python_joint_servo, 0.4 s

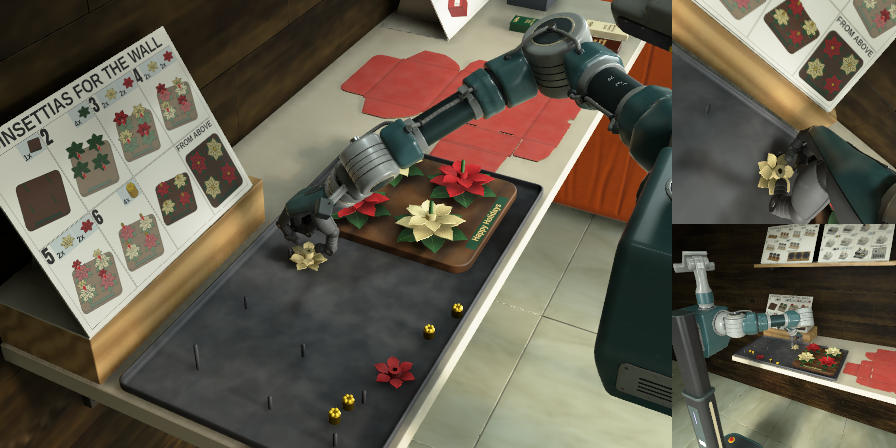R joints 90 47 -116 92 48 -46 73, 628 -205 33, 0 -1 -100, 100 -5 0, 15, tips 17 26 106, 17 68 108, 7 43 74, -10 40 66, -21 39 60. Torso joints 731. Base. Camera 32 806 955, 38 -71 -60, -88 -47 -1
arm.servo_j([1.562, 0.818, -2.022, 1.612, 0.837, -0.796, 1.275])
arm.gripper.move(0.015)
arm.move_thumb(0.017, 0.026, 0.106)
arm.move_index(0.017, 0.068, 0.108)
arm.move_middle(0.007, 0.043, 0.074)
arm.move_ring(-0.010, 0.040, 0.066)
arm.move_little(-0.021, 0.039, 0.060)
torso.move(0.731)
base.move(0.000, 0.000, 0.000)

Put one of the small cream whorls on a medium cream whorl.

arm.servo_j([1.532, 0.804, -2.016, 1.588, 0.813, -0.793, 1.304])
arm.move_middle(0.007, 0.044, 0.073)
arm.move_ring(-0.010, 0.041, 0.066)
